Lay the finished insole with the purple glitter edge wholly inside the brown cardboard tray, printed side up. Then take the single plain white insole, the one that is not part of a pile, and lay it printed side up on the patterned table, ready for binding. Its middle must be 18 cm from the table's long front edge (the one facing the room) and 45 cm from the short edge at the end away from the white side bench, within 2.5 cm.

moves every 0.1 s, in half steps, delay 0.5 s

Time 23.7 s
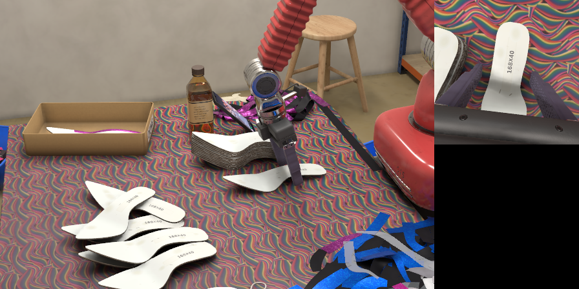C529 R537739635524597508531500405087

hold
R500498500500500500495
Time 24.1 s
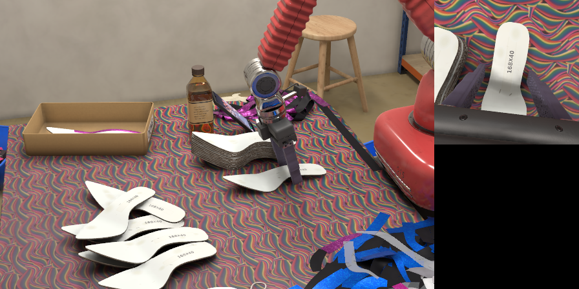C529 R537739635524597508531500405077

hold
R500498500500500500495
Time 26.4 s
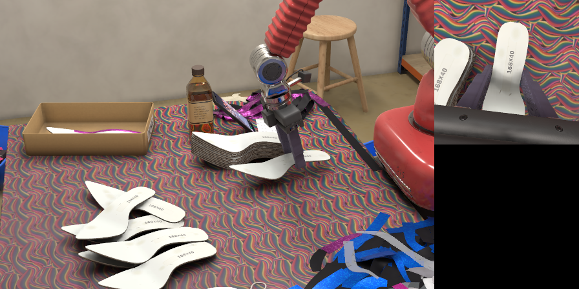C529 R540731638524597510537500407053

R557502552500472500500
R554510549500474500500
R547516541500478500500
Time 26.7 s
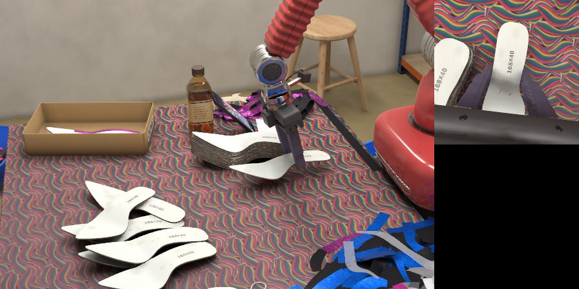C529 R540731638524597510537500407053

R535524529502484499500
R523528520502490499500
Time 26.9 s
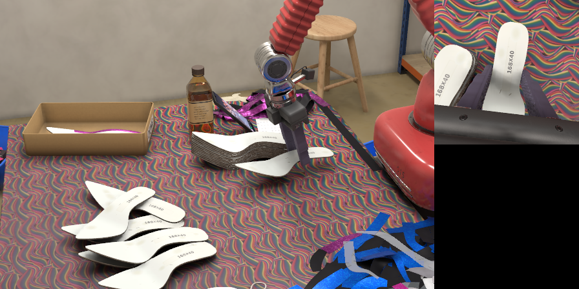C529 R543730640524597510540500409052

R514526511
R507520505
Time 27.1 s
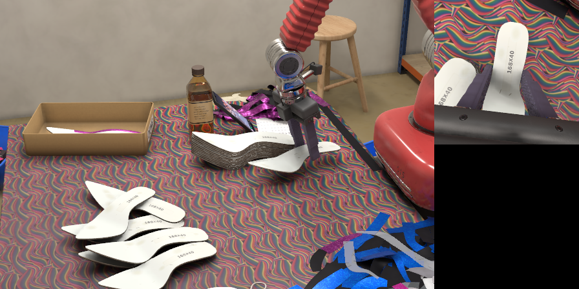C529 R550730647522597513552500414052

R501510502
hold
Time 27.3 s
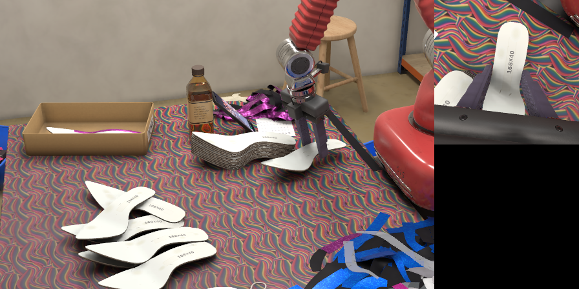C529 R554732650521597514557500418052

hold
hold
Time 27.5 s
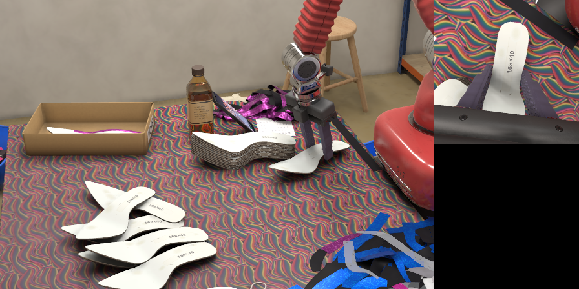C529 R558736653521597516562500422052

R500498500500498500517
hold
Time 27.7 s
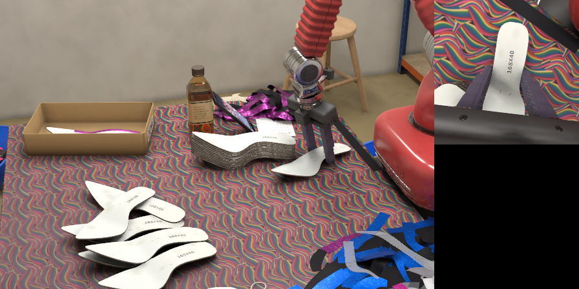C529 R559738654520597516562500422052

hold
hold
hold
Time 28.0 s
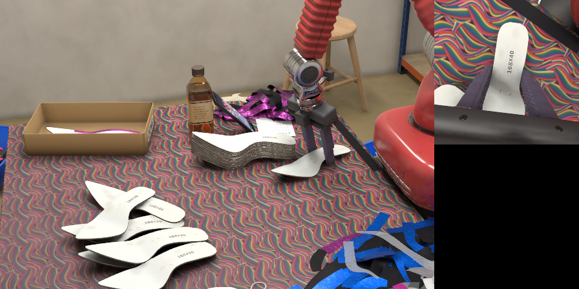C529 R559739654520597516562500422052

hold
R500484500
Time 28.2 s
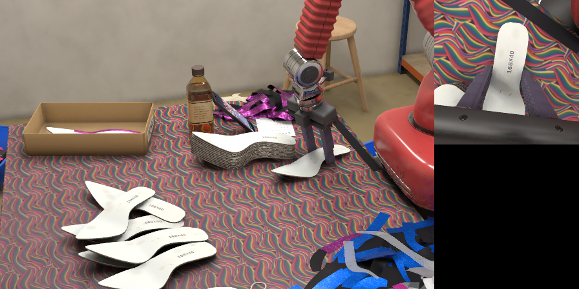C529 R559739654520597516563500422052

R499462498
R498440496
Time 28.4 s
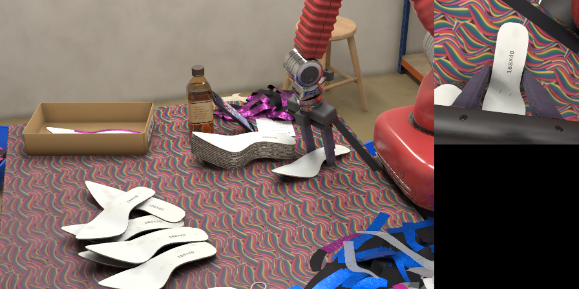C529 R559739654520597516563500422064

R496422496
R493412495500500500540
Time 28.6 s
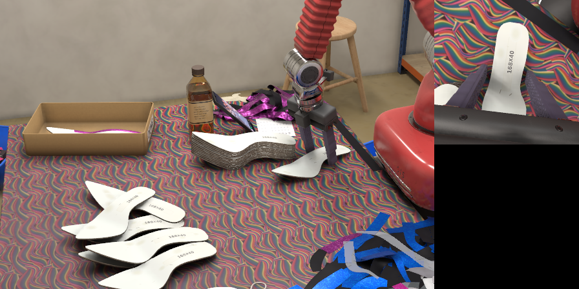C529 R559739654520597516563500422069

R490408494500502500540
R490412494500502500540
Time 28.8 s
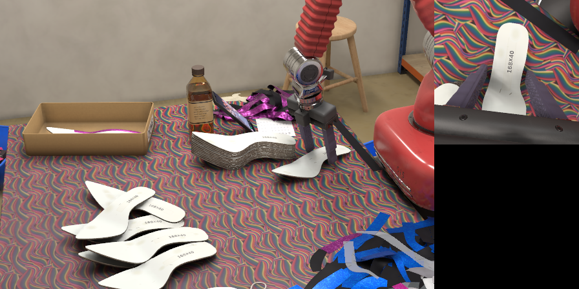C529 R559737654520597516563500422069

R492424493500500500540
R495448494499500498540
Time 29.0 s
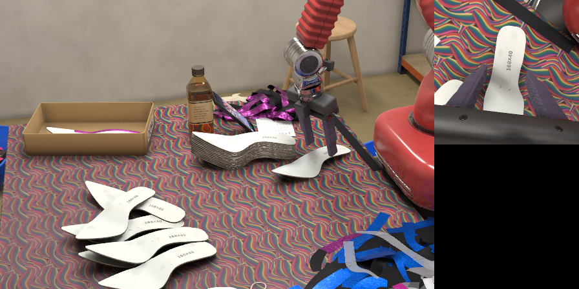C529 R558730654520597516563500422069

R496474497501500497540
R500492500501500497535
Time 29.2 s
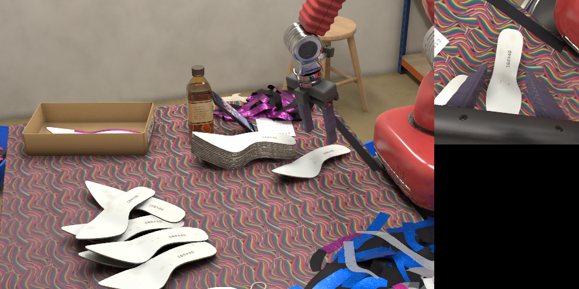C529 R558723653520597516563500422069

R500498500500500500500
hold
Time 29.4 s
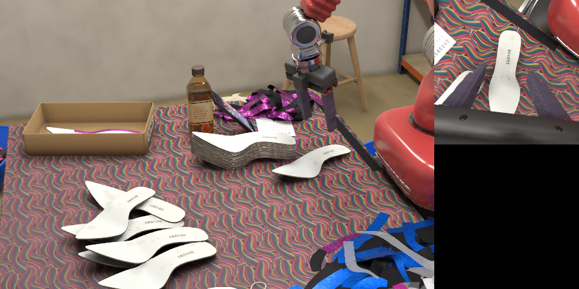C529 R557713653519597516562501422075

hold
hold
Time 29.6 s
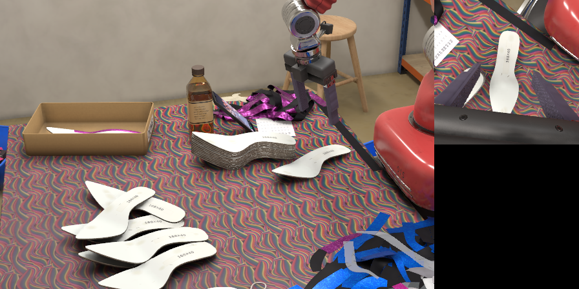C529 R556706652520597516563500422098

hold
hold
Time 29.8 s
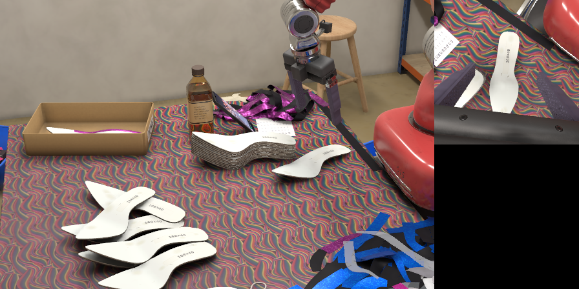C529 R556706652520597516563500422116

R501500502
hold
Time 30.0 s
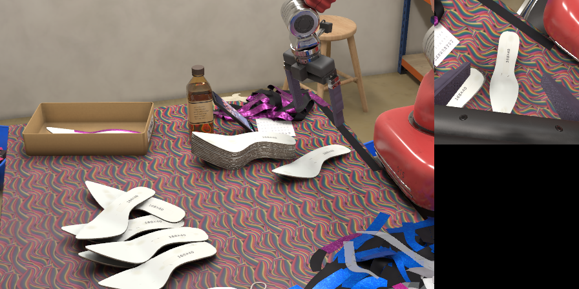C529 R556706652520597516563500422128

R500500500
hold
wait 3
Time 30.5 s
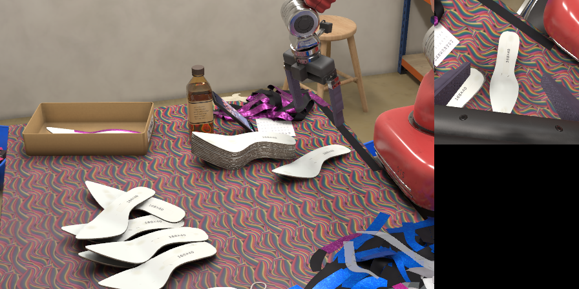C529 R556706652520597516563500422128

hold
hold
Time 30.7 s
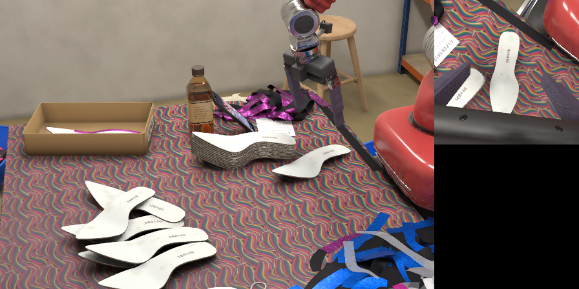C529 R556707652520597516563500422128

hold
hold
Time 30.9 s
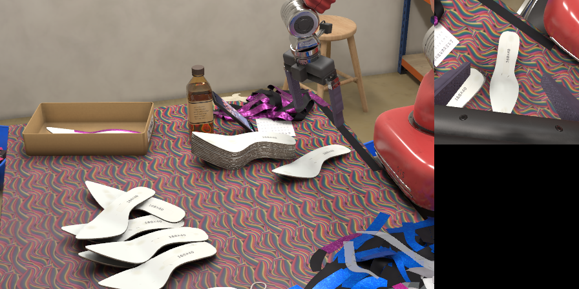C529 R556707652520597516563500422128

hold
hold
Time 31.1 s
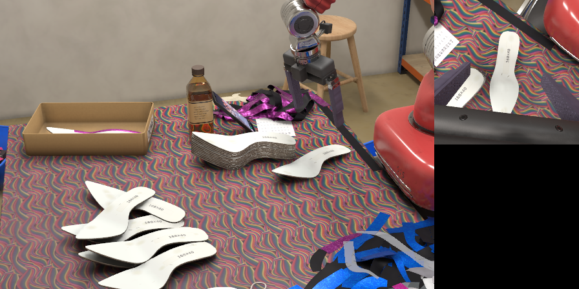C529 R556707652520597516563500422128

hold
hold
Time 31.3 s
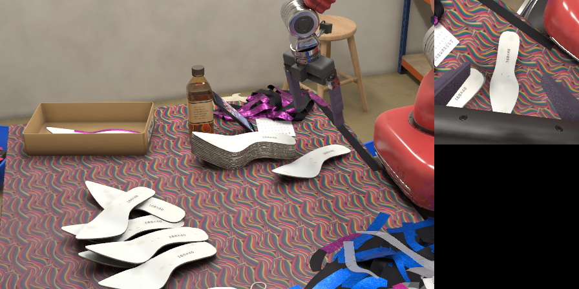C529 R556707652520597516563500422128

hold
hold
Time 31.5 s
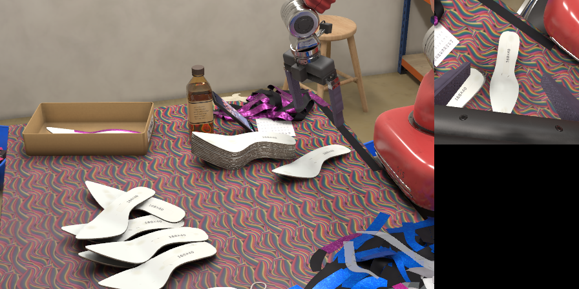C529 R556707652520597516563500422128

done
